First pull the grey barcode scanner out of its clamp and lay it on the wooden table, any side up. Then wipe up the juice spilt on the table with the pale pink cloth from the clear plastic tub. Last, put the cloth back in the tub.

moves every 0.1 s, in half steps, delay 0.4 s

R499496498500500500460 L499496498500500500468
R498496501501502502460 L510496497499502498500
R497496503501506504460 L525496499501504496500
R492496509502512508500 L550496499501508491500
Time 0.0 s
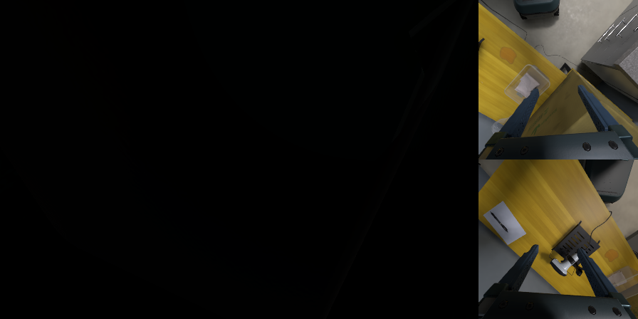C537 R540566353501600501401501484080e529503329 L368566389500600501401500483080e373503364

R490496516504520513460 L575496500500512487500
R488494521503524518460 L594494500499514484500
R486492521504526520460 L602492500500516481500
R484490524504526520467 L606490498500518481500
R484488524504526520500 L606488498500518481500
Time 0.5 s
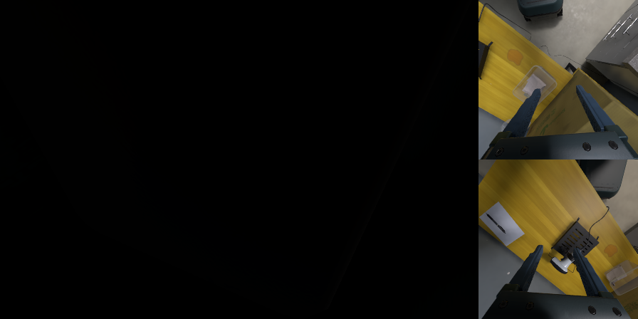C537 R538566356494600503400495493047e532503331 L379566389506600501401506489059e379503364

R484486524506528519500 L607488500500518481500
R484486524506528519500 L604486499500516479500
R486484523504528520500 L604484499500516479500
R486482523505526522500 L604484499500518481500
R487480525507526521500 L604482499500518481500
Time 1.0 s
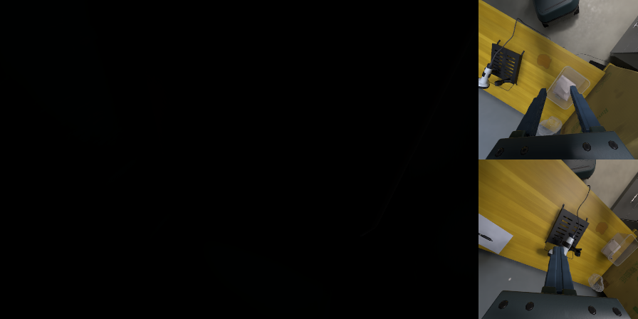C537 R534564364476596512406474520000e537503333 L412564390525597498403525507048e396503365

R485480526506528519500 L604480499500516481500
R484480524504526520500 L604480499500516481500
R488480521503524518500 L604478497500518479500
R491482518504520513500 L604476497500518479500
R493484511503514510500 L604474499500516481500
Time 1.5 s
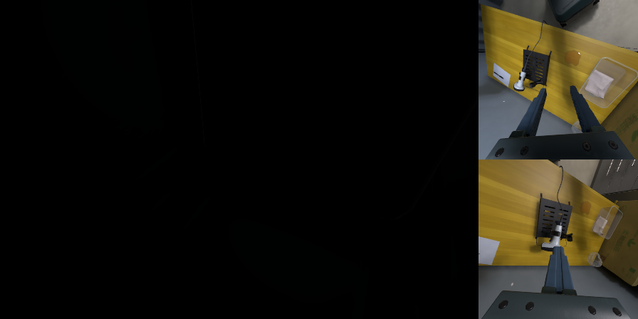C537 R531560370464590523419457540000e542503334 L438561390539592493411540521048e412503369

R495490504502508506500 L604474497500516481500
L604474497500516481500
R497496499 L602472498502518480500
L602470498502518479500
L602470498500516481500
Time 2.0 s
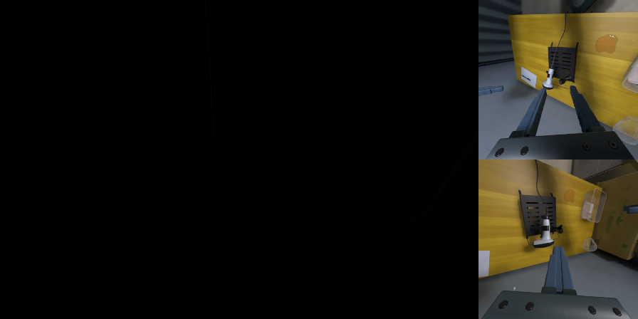C537 R529557375458585531432447551000e543503333 L468555390554583485424555535048e431503374

L602470498500516481500
L597468497500516481500
L593470496498516482500
L577474497500512485500
L550480499501508489500
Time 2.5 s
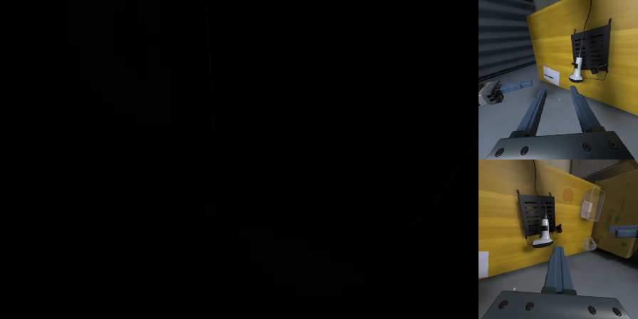C537 R529557375458585532432447551000e543503333 L497549390564573476442567546048e451503381

L526486496500504494500
hold
hold
hold
hold
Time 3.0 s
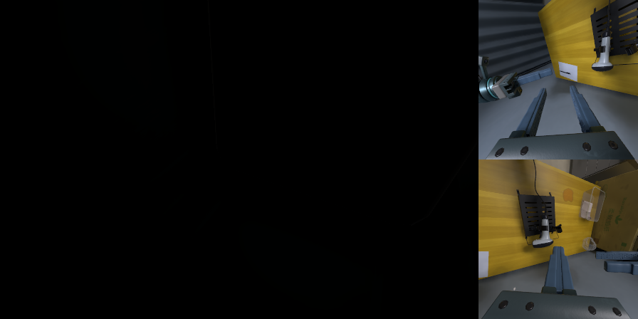C537 R529557375458585532432447551000e543503333 L516544390569565468455573551048e464503385

L494494502
L489494504
L487494504500498500500
L488494502
hold
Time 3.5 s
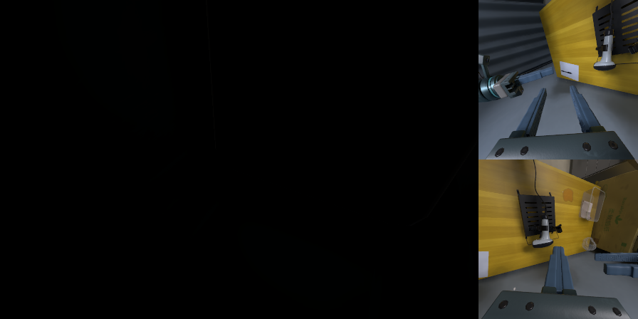C537 R529557375458585532432447551000e543503333 L515544390570564469455573551048e464503386

L497496499
hold
hold
hold
hold
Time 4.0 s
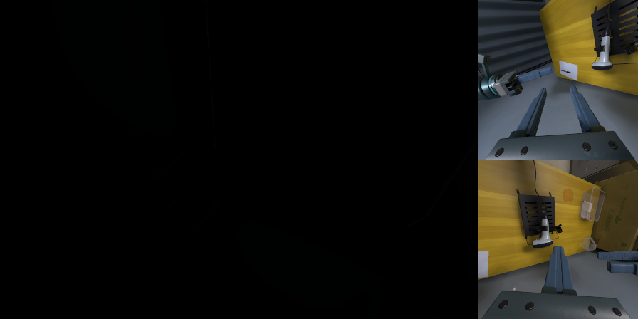C537 R529557375458585532432447551000e543503333 L513544391570564469455574551048e462503386

R499498496 L499496496
R499504496e500508500 L499504496e500508500
R499514498e500518500 L497514497e500518500
R499524498e501528502 L497524499e498528501
R497534499e500536500 L497532499e500536500
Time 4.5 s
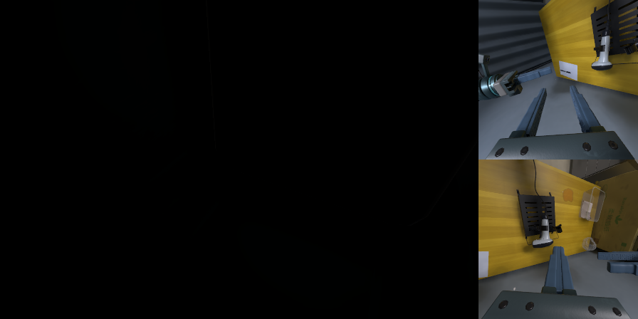C537 R529557375458585531432447551000e543503333 L513544391570564469455574551048e462503386

R497542497e499542503 L499540498e502542499
R497548497e495544504 L499548496e504544499
R499552498e495544506 L499552496e505544496
R499548498e499542503 L497546499e502542499
R497546499e499542503 L497544499e500542500
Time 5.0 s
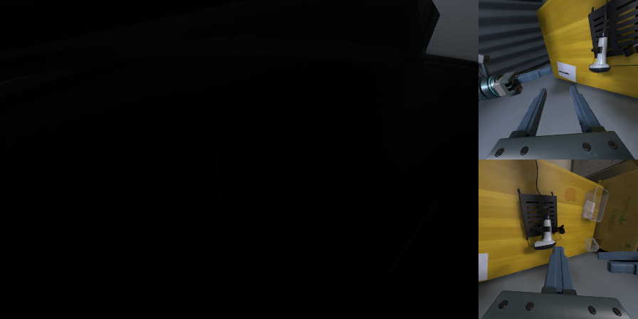C537 R529565375458585531432448551000e543511333 L513552391570564469455573551048e462511386

R497546497e500542500 L497544499e500542500
R499548496e499542503 L499546496e502542499
R499548498e499542503 L499546496e502542499
R497548499e499542503 L499544498e500542500
R497546499e498542501 L497544499e500542500
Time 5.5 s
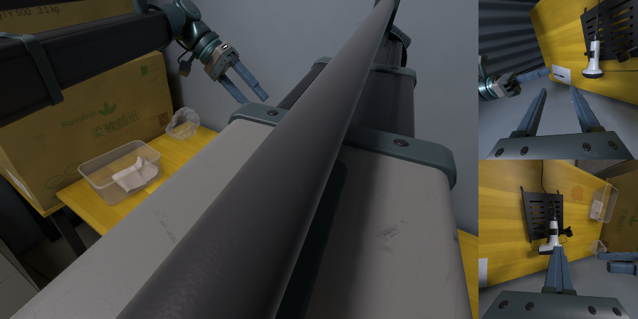C537 R529579375459586531431449552000e542524333 L513567391569566469454572551048e463524386

R499546496e500542500 L497544499e498542501
R499546496e500542500 L497542497e500542500
R499548498e499542503 L499544496e500542500
R499546498e501542502 L499544498e500542500
R497546499e499542503 L499544498e500542500
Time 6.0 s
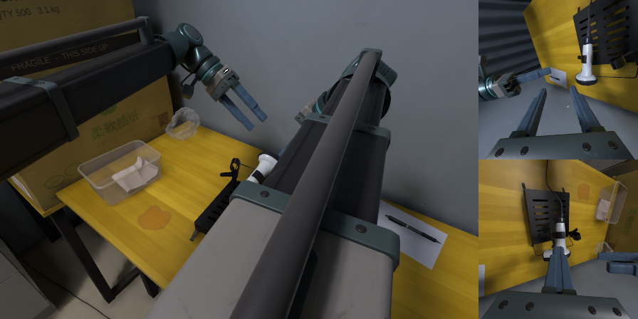C537 R529592375459586531431449552000e542536333 L513579391569566469454572551048e463536386

R497546499e498542501 L497544499e500542500
R499546498e499542503 L497544499e500542500
R499548496e498542501 L497546499e500542500
R499546496e500542500 L499544496e499542498
R497542499e502542499 L499540496e498542501
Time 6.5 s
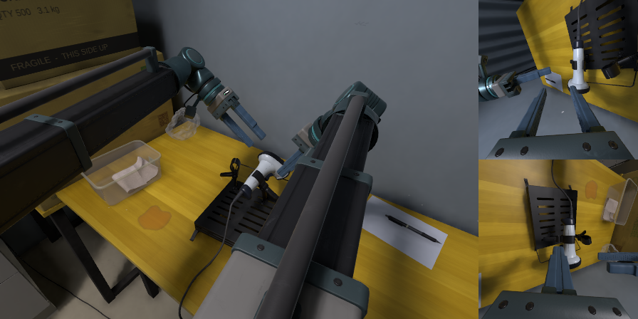C537 R529604375459586531431449552000e542549334 L513592391569566469454572551048e463549386

R499536498e504542499 L499532498e496542501
R499526498e504534499 L497524499e497534503
R499512498e502518499 L497512499e498518501
Re500506500 Le500506500
hold
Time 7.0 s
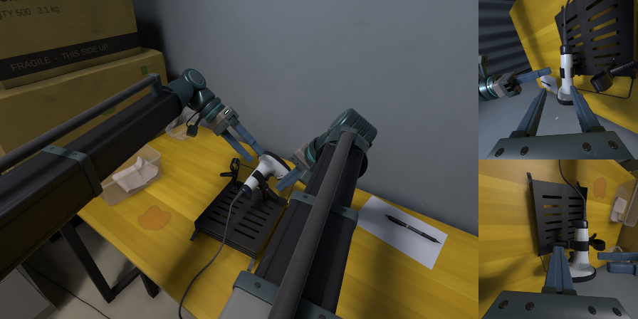C537 R529615375458585531432448551000e543561333 L513602391570565469455573551048e462561386

hold
hold
R497498499499500498500 L501504497503498503500
R497500499499500496500 L505514496507498508500
R499504498496500495500 L511522495510498513500
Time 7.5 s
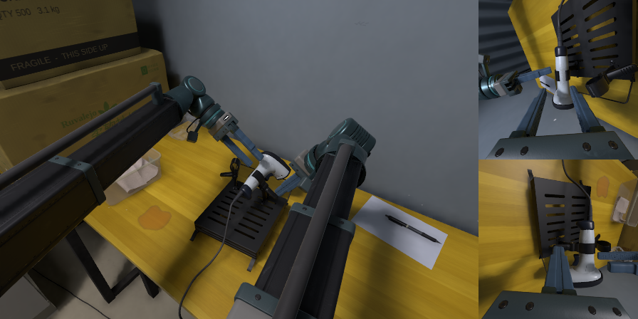C537 R529617375458585532432447551000e543564333 L513604391570564469455574551048e462564386

R497506499496500493500 L513530494514496517500
R497506499496500493500 L515530493514494519500
R497506499493500492500 L514524491514496517460
R497506499493500492500 L511516495510498513460
R497504499496500493500 L507510496507498508460
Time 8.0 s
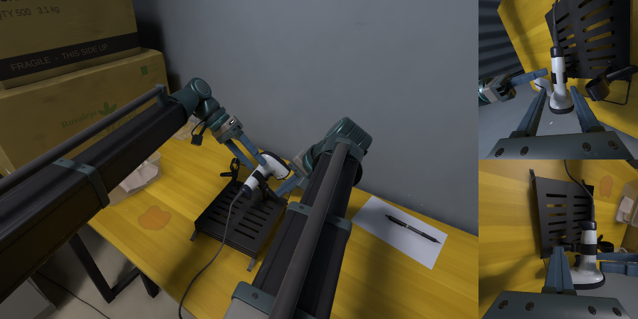C537 R529619375461587529430451552000e541564334 L516610391564573476447565555048e467564382

R499502498496500495500
R497500499497500497500 L499498498501498502500
L497498499501500502466
hold
hold
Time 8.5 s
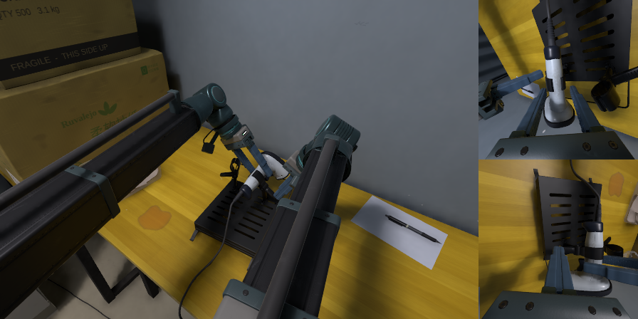C537 R529621375467591525427458555000e538564337 L519615390557581483440555558034e474564377

L498498501
hold
hold
L496498501
hold
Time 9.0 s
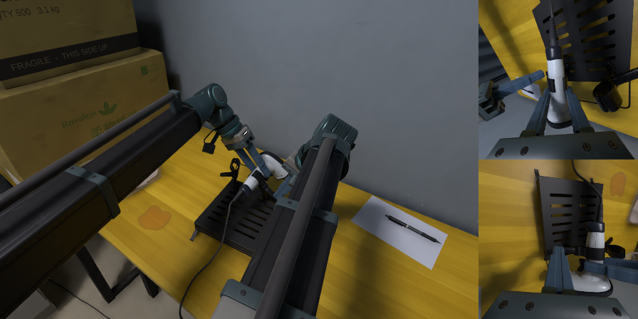C537 R528621375467591524427459555000e538564337 L519615389556581483439555558030e474564377

hold
R497496497
hold
hold
hold
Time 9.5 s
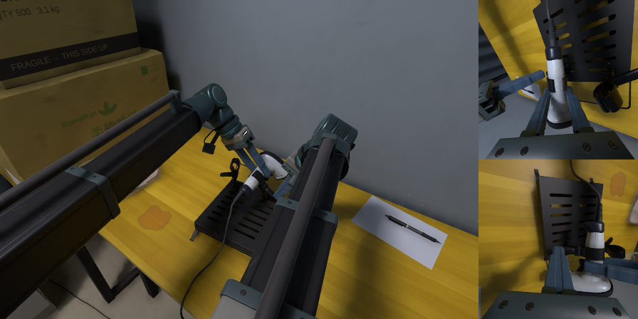C537 R528621375467591524427459555000e538564337 L519615389557581483439555558030e474564377

hold
hold
hold
hold
hold
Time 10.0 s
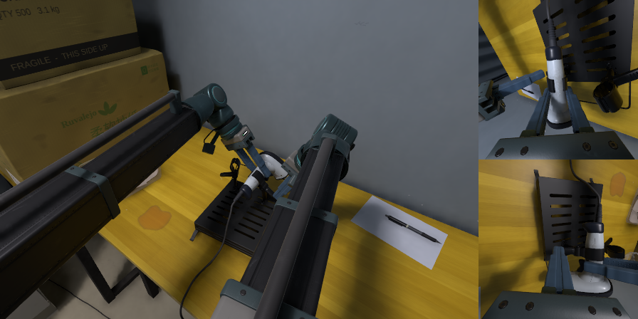C537 R528621375467591524427459555000e538564337 L519615389557581483439555558030e474564377

hold
hold
hold
hold
R499498498499500498500
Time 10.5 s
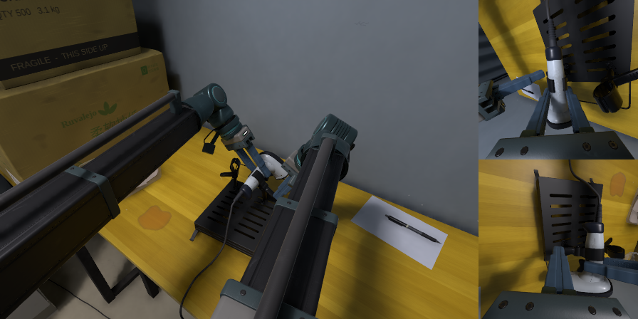C537 R528621375467591524427459555000e538564337 L519615389557581483439555558030e474564377

R498500501498500494500
R496504501495500491500
R496506501493500490500
R497506503493500490500
R495508506492500488500
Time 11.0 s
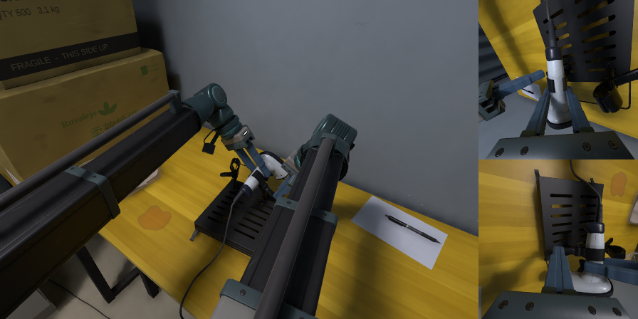C537 R528622375469592524426461555000e537564338 L519615389556581483439555558030e474564376

R494510506490500488500
R494508506490500488500
R492508507492500488500
R492506507493500490500
R492504507493500492500 L496498501499500498500
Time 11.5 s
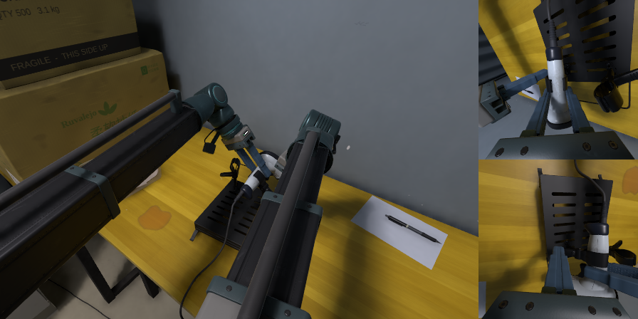C537 R527624376479597516423474558000e532564343 L519614389556581483439554557030e474564376

R494504506494500495500 L496496501499500496500
R495502504497500497500 L494492502498502494500
L492484502493500492500
R495498504 L487476504490500487500
L479472507487502485500
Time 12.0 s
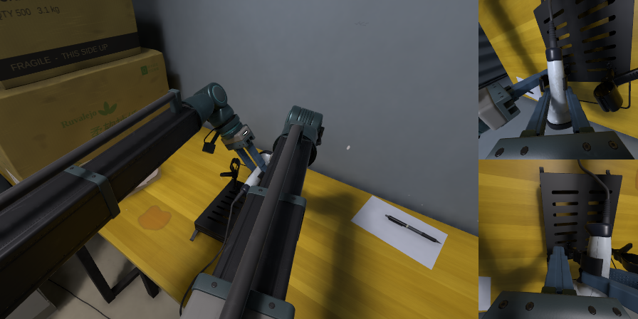C537 R527625377486598511421482559000e527564347 L519614389557581483440555558030e474564377

R495498504 L476468510486504483500
R494496502501500502500 L476468510486504483500
R496494501504500507500 L483474505490502487500
R499490498508498512500 L490482501495502491500
R501488496512498517500 L492490502
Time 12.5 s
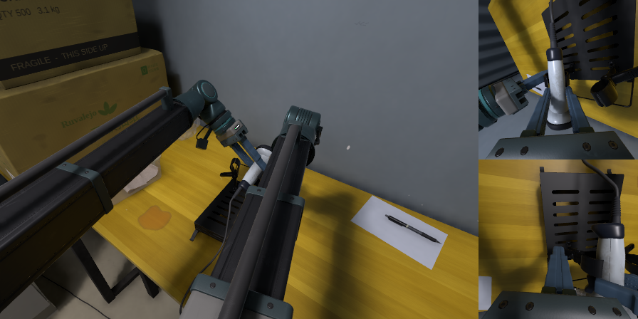C537 R527626377487599511421483559000e526564347 L515608391566570473450568554030e466564383

R501484496512500519500 L498496501499502498500
R500482494514500519500
R499480496514500517500
R497482497510500513500 L497496499
R497488499505500509500
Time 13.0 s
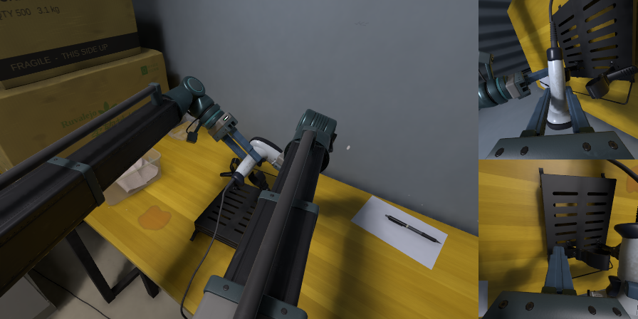C537 R528624376475595519424469557000e534564341 L513605391570565470454573551030e462564386

R496492501
hold
R496496501502500499500
hold
hold
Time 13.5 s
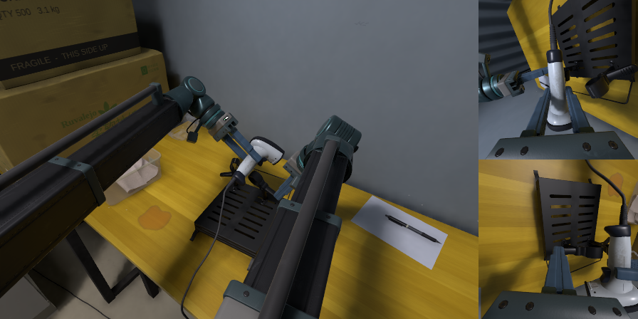C537 R529621375465590526428457555000e539564336 L513605391570565469455573551030e462564386

hold
hold
hold
hold
hold
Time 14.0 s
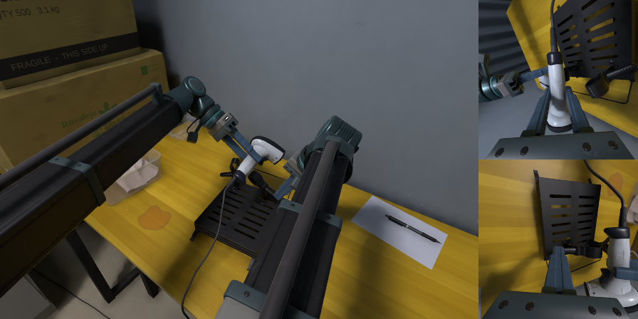C537 R529621375465590526428457554000e539564336 L513605391570565469455573552029e462564386

hold
hold
hold
hold
hold
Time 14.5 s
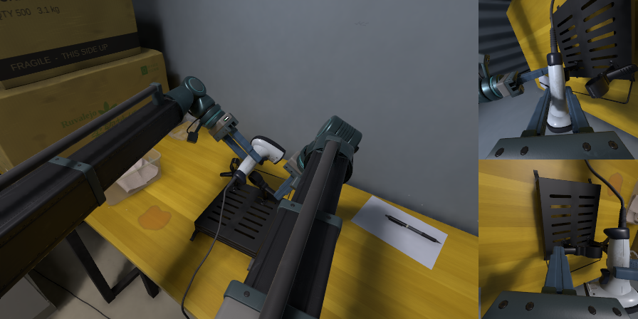C537 R529620375465590526428457554000e539564336 L513605391570565469455573552029e462564386

hold
hold
hold
hold
hold
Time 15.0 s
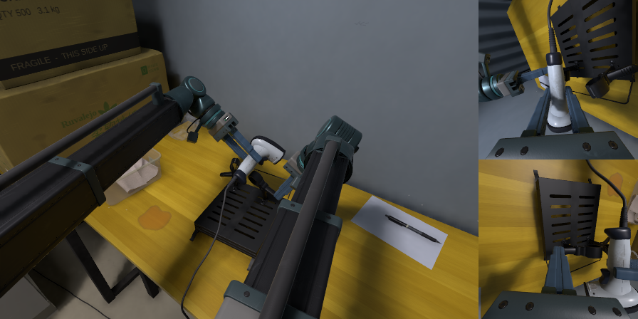C537 R529620375465590526428457554000e539564336 L513604391570564469454574550029e462564386

hold
R496494501
R496486501e499490504 L497488499e500490500
R496470501e499474504 L497472499e500474500
R497454499e503462501 L499454496e498462501
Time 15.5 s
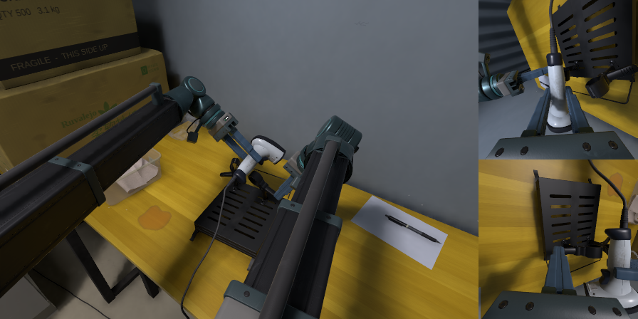C537 R529621375465590526428457554000e539564336 L513605391570565469454573551028e462564386

R499442496e506456498 L499442496e496456501
R499438496e508456498 L497438499e495456504
R499442498e504456501 L497444499e497456503
R499446498e503458503 L499450496e503458501
R499454498e498458507 L499458496e506458498
